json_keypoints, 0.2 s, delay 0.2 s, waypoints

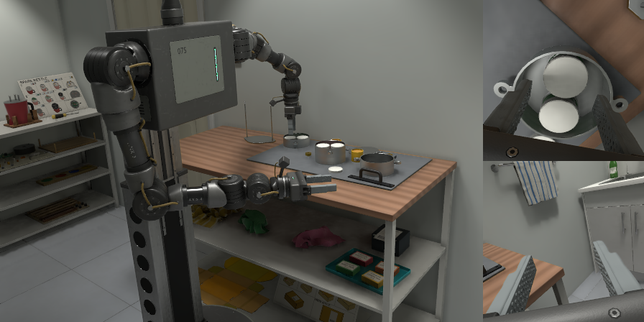R 475 137 933, 80 61 0, 61 -80 0, 64. L -32 782 879, 0 0 -100, -37 93 0, 67. Base. Camera 1043 -1015 1438, -58 75 -32, 80 59 -7
{"right": {"points": [379.8, 63.9, 932.1, 449.9, 169.9, 932.7, 500.6, 103.3, 932.5]}, "left": {"points": [-31.9, 782.1, 998.7, -47.9, 822.5, 878.6, -15.5, 741.3, 878.8]}, "base": [0.0, 0.0, 0.000]}

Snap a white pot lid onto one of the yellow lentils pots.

{"right": {"points": [380.8, 64.0, 932.2, 450.3, 170.3, 932.6, 501.4, 104.1, 931.4]}, "left": {"points": [45.9, 809.2, 997.7, 55.4, 851.8, 877.6, 36.9, 766.0, 877.8]}, "base": [-0.7, 0.0, 0.001]}
